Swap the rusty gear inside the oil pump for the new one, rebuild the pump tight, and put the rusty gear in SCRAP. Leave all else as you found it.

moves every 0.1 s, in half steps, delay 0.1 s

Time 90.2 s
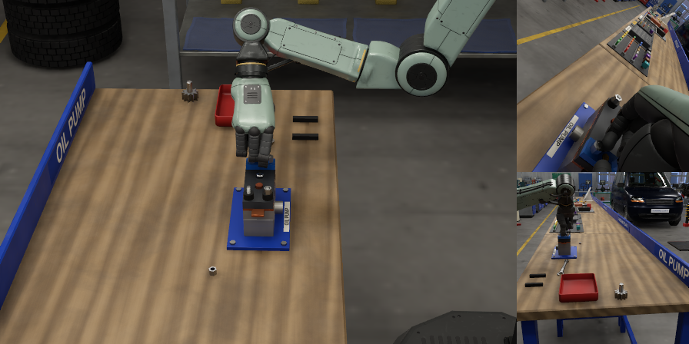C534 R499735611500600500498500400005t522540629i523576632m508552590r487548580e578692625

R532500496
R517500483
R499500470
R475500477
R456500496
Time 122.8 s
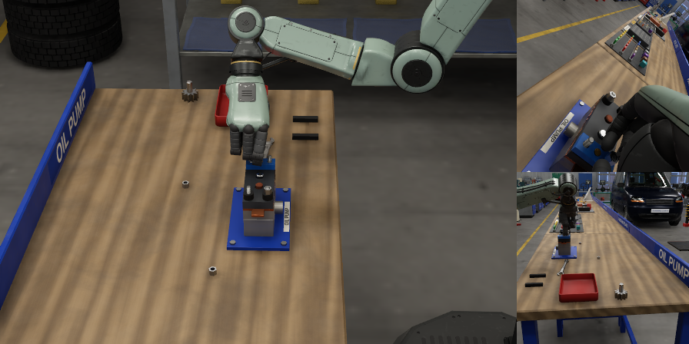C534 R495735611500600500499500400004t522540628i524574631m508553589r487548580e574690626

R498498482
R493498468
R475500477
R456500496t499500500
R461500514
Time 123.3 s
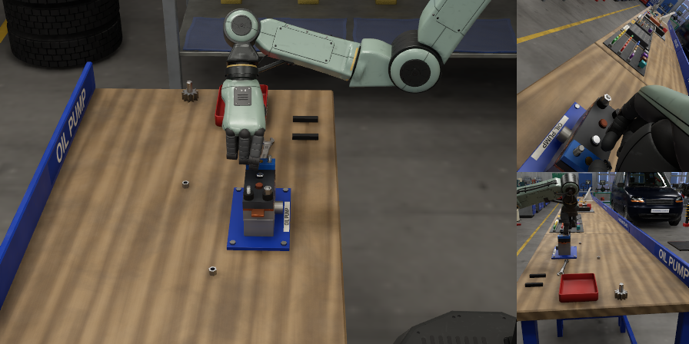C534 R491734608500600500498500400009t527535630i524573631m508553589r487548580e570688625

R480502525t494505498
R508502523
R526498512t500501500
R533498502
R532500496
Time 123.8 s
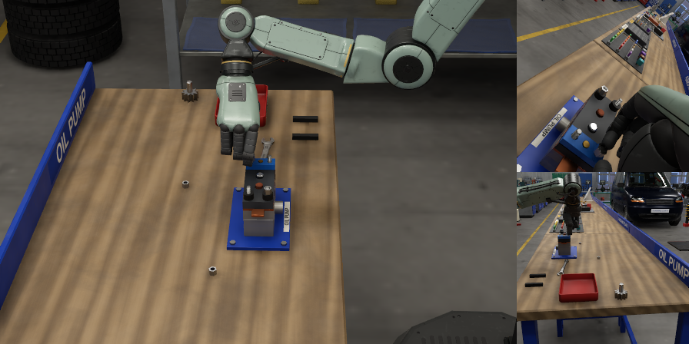C534 R491735611500600500498500400006t521540628i523576632m508553590r487548580e570688626

R517500483t501499500
R499500470
R474500478
R456500496
R461500514t496503499
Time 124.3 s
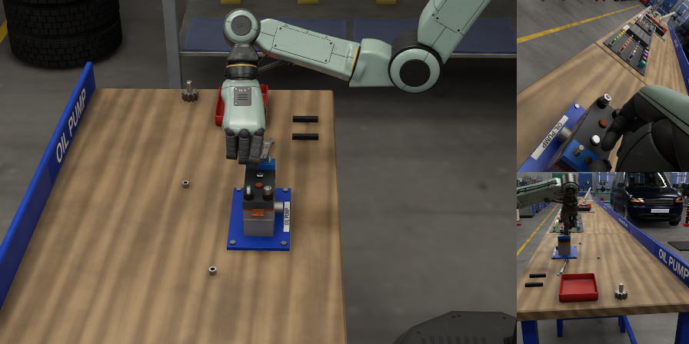C534 R491734608500600500498500400009t526535630i524574631m508553589r487548580e570688625

R481502526t495505498
R508500523t498502500
R526496512t500501500
R533498502t501500500
R534502495
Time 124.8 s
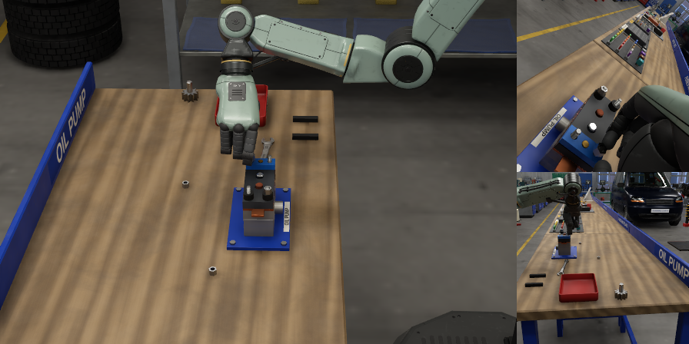C534 R492734611500600500499500400006t522540628i523576632m508553590r487548580e571689626

R518502481
R499500470
R474500478
R456500496
R461500514
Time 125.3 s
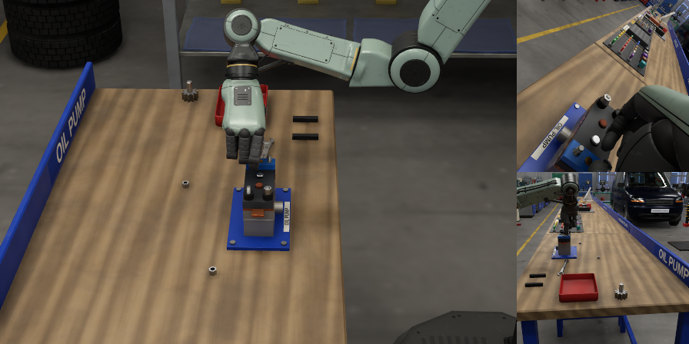C534 R492734607500600500498500400009t527535630i524574631m508553590r487548580e572689625

R480502525t495505499
R508502523t499502500
R526496512
R533496502t501499500
R532500496
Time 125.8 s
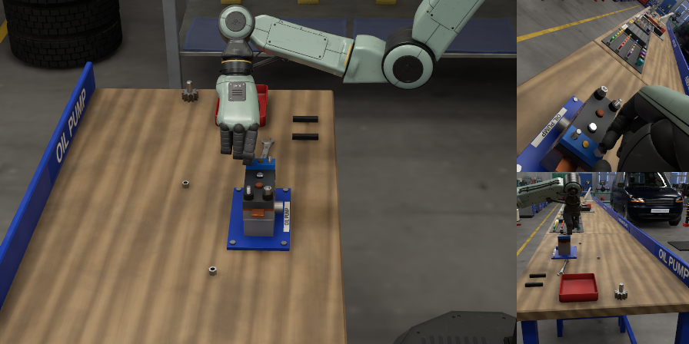C534 R492734611500600500499500400006t522540629i523576632m508553590r487548580e571689626

R518502481
R499500470
R474500478
R456500496
R463500513t496504499
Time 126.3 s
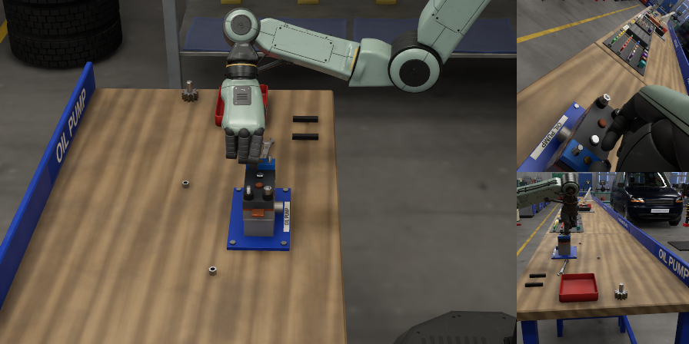C534 R490734608500600500498500400009t524535630i524574631m508553589r487548580e569688625

R484502525
R510500524
R526498512t501500500
R533500502
R530502497
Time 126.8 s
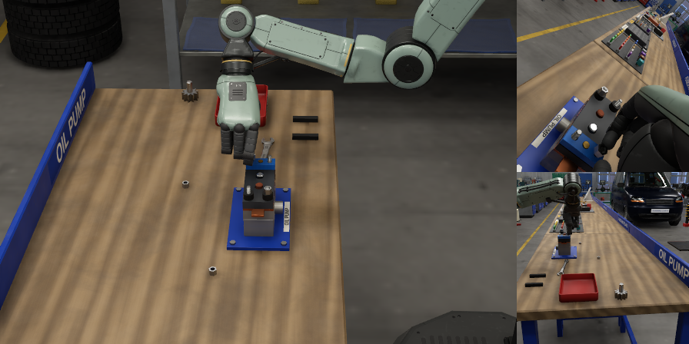C534 R493734611500600500499500400006t522539629i523576631m508553590r487548580e571689626

R513504492
R494504488
R484506491
R482506497
R487502501
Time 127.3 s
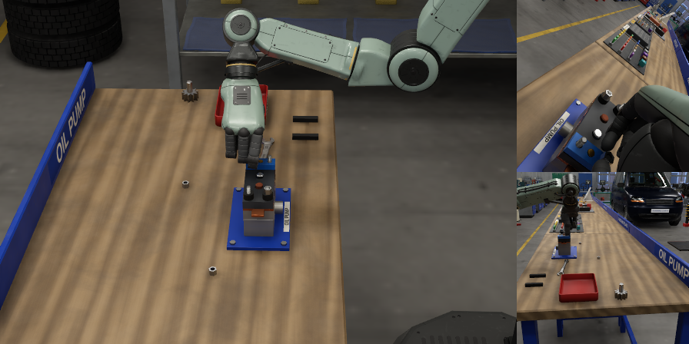C534 R492736609500600500499500400005t523539629i524574631m508553590r487548580e571689625

hold
hold
hold
Rt500503500i501497500
Rt500505500i501495500
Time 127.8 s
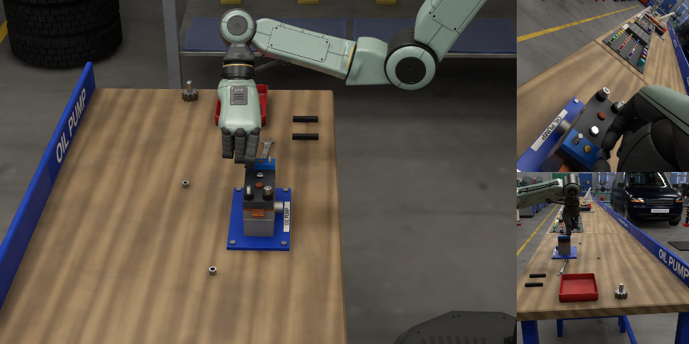C534 R491736609500600500499500400004t523540629i524573631m508553590r487548580e570689626

hold
Rt500499500i499500500
Rt500503498i500496498m500500499r500500498
Rt501507496i501492496m500500496r500500496
Rt501510494i502490494
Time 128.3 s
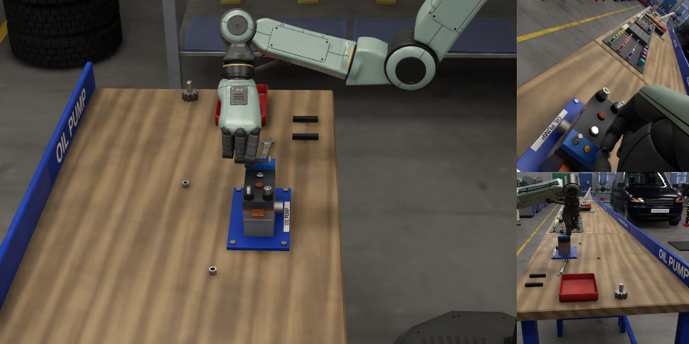C534 R491736609500600500499500400000t522542628i524570630m508553588r487549578e570689626

Rt501510495i502491495m500500496r500500496
R501498498500502500500t501510496i502490495m500500496r500500497
R501498498500506500500m500500496r500500497
R501496498500508500500m500500496r500501497
R501496498t502510496m500500496r500501497
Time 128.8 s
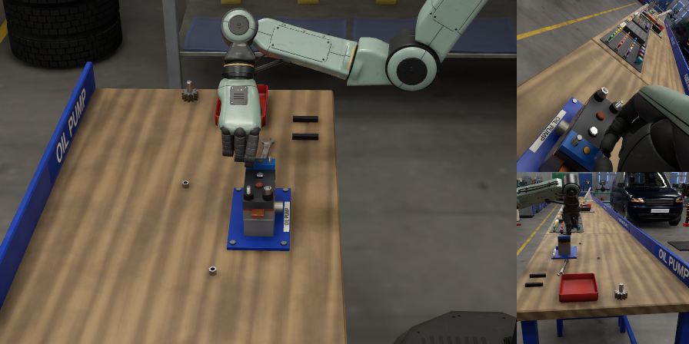C534 R491735609500600500495500400000t522543628i525569630m508553581r487549573e572689625

R501494498
R501492498m500500497r500501497
hold
Rm500501498r500501497
hold
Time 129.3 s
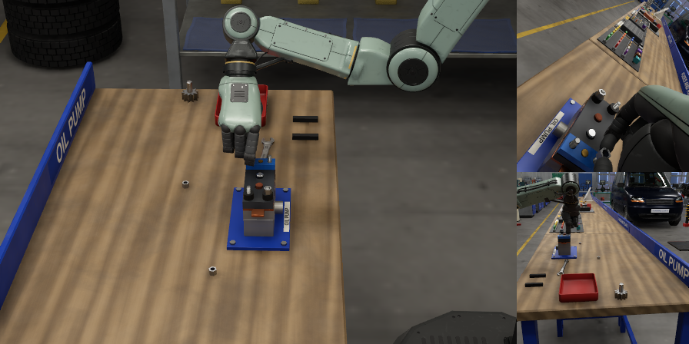C534 R491734609500600500494500400000t522543628i525569630m508553577r486551568e572689625

R500498500
hold
R500494500t502508497i501493497m500500499r500501500
R500484500t502506498i501495498
R496472509500504500500t502505498i501496498
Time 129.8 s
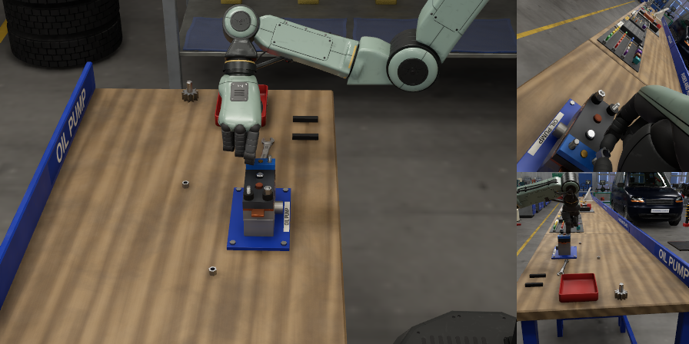C534 R491732609500600500495500400000t522543628i524569631m508554576r486552567e571689625

R489466529500510500500t501504499
R480474555500518500500t500503499i500496498
R471490578500526500500i500497498m500500501r500500501
R466500591500532500500t500503499m500500502r500499502
R465504596500534500500m500500503r500499502
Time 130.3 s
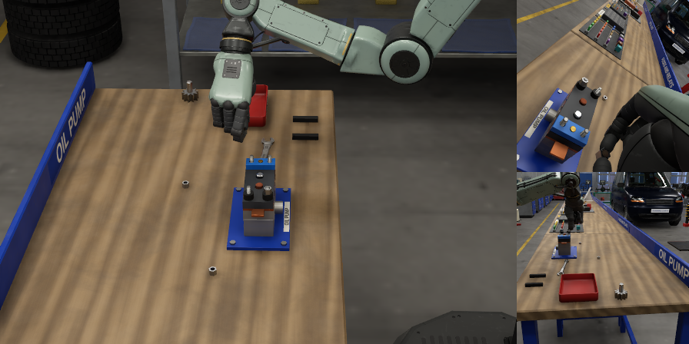C534 R485727625500600500475500403001t522542629i524570630m508554576r486551568e568687632

R464504597500534500500t501502499m500500503r500499502
R464504597500534500500i501498499m500499503r500499502
R468520585502530501500
R475548566502524501500i500498499r500500502
R485574541502516501500m500500501
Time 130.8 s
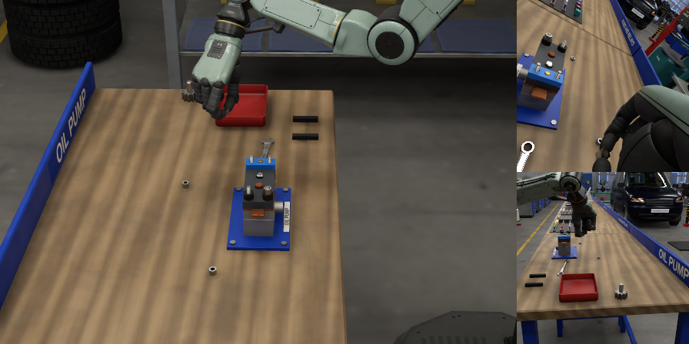C534 R476733650501600499448499415001t523542629i525570630m508553580r487550571e565682642

R494592515
R499596502m500500501
R501588498
R501572498m500500501r500499501
R501552498
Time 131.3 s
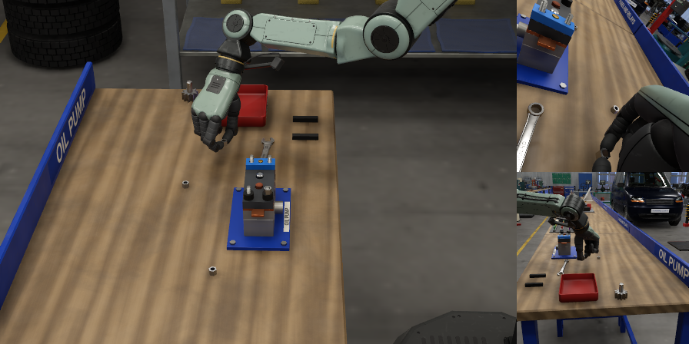C534 R476756652501600499446500416001t523542629i524570630m508553581r487550572e563681644

R501536498502500501500
R501522498
R500512497
hold
hold
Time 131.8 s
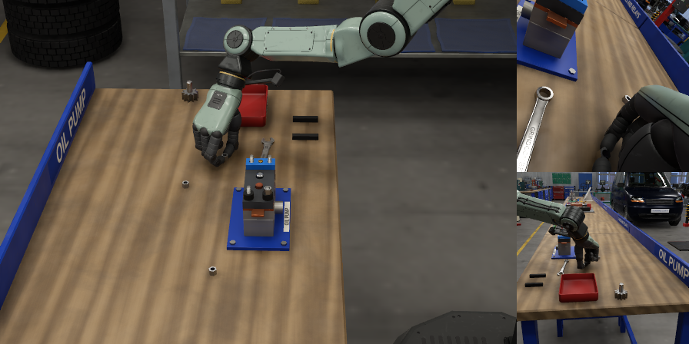C534 R476762652500600500446500416001t523542629i524570630m508553582r487549573e562680644

hold
Rt500501500i500499500
Rt500501500i500499500
Rt500499500i500501500
hold
Rt500499500i500502500
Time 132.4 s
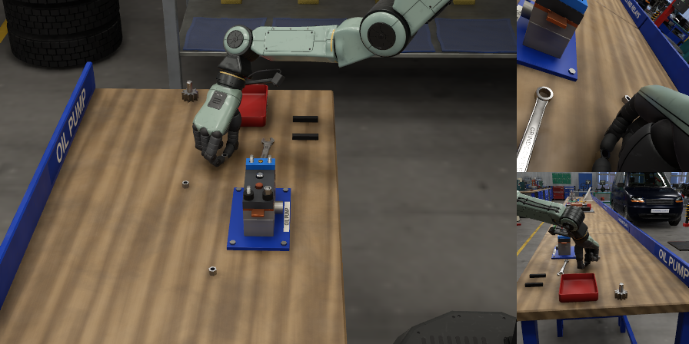C534 R476762652500600500446500416002t523541629i524570630m508553582r487549573e562680644

Rt500498500
Rt500495500i499505500
Rt500494500i499506500
Rt500497500
Ri499503500
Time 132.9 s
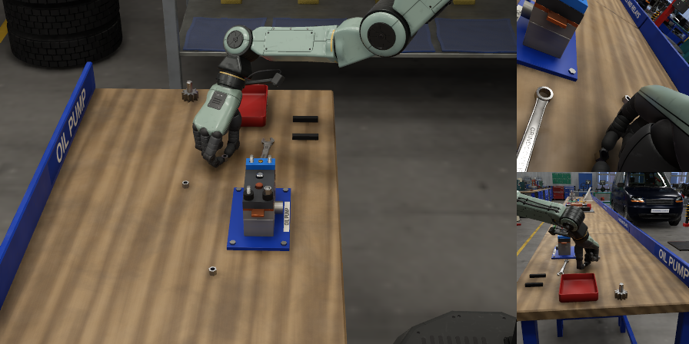C534 R476762652500600500446500416010t523535629i524576630m508553582r487549573e562680644

R500496500
R500490500t500501500m500500508r500499506
R500480500t500502499i500498500m500500505r500499504
R500468500m500500501r500500501
R500450500t500499500i500501500m500500502r500500502
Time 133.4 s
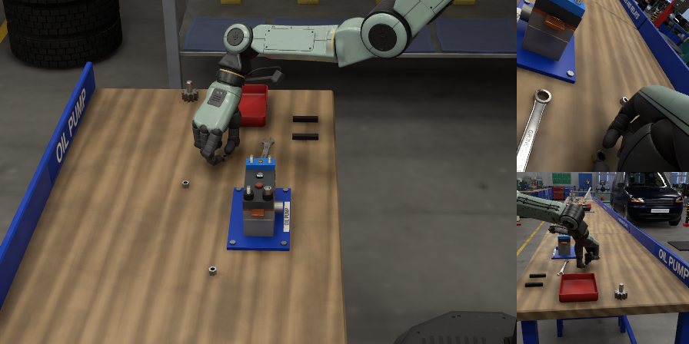C534 R476760652500600500446500416010t523536628i523577630m508552587r487548577e563681644

R500432500t500499501i500500501r500500503
R500420500
R500410500
R503408492
R506414482498504499500
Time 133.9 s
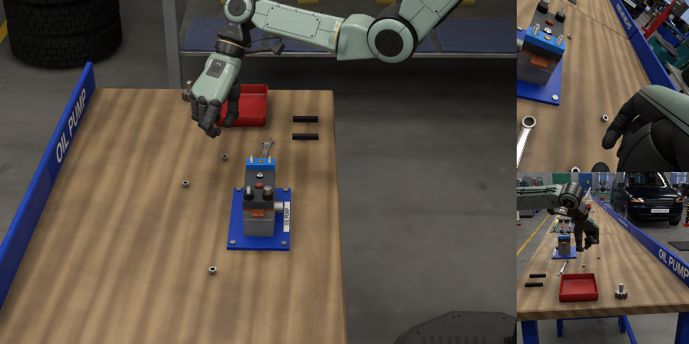C534 R476738651499600500446500416009t523536629i524577631m508552589r487548580e566683642

R515438459500508497500
R524468429500514497500
R530492411500516500500
R532500405500516500500
R532502407498518499500
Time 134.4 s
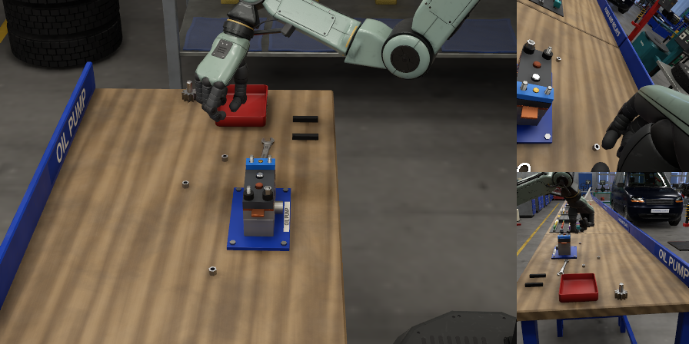C534 R481726635500600501437500423009t523536629i524577631m508552589r487548580e577691631

R531502409498518499500
R531502409498518499500
R532502407499518502500
R532502407499518502500
R531502409498516499500
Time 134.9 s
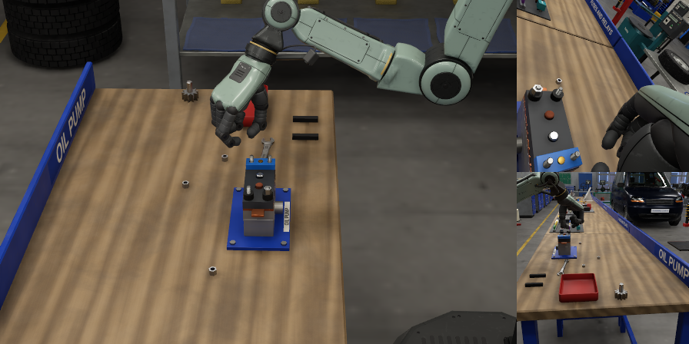C534 R490727609500600500424500435009t523536629i524577631m508552589r487548580e592697620

R530502411498516499500
R530502411499518502500
R527510421499516502500
R523524440500510500500
R513530465498506499500
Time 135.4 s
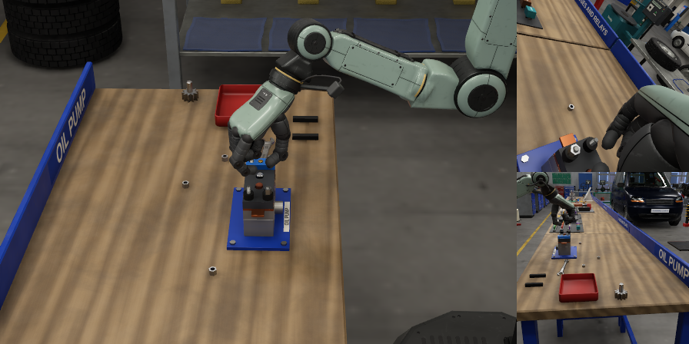C534 R498729586500600500415500448009t523536629i524577631m508552589r487548580e603699616

R503530485
R500524497
R502520501
R502512501
hold
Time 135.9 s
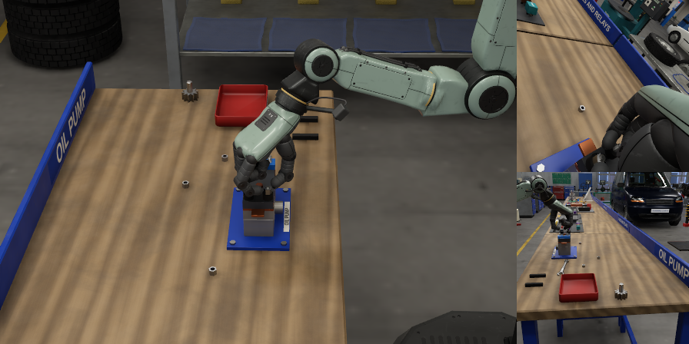C534 R499736583500600500414500450009t523536629i524577631m508552589r487548580e605699616

hold
Rt499502500i500498500
Rt500505500i501495500
Ri501495500
Ri500494500
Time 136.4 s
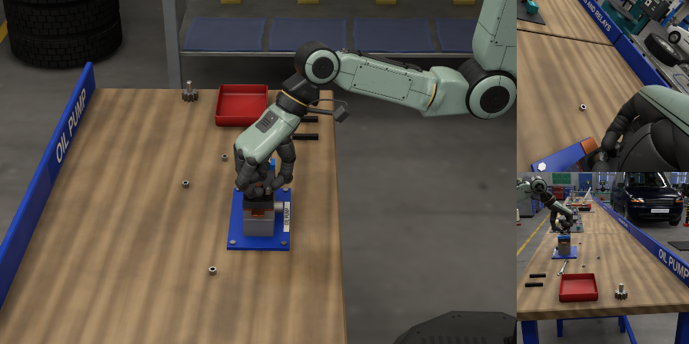C534 R499736583500600500414500450004t522540629i524572631m508552589r487548580e605699616

Rt500497500i500495500
Ri501495500
Rt500501498i501498498
Rt500507497i501494496m500500497r500500497
Rt501511495i501491494m500500496r500500496
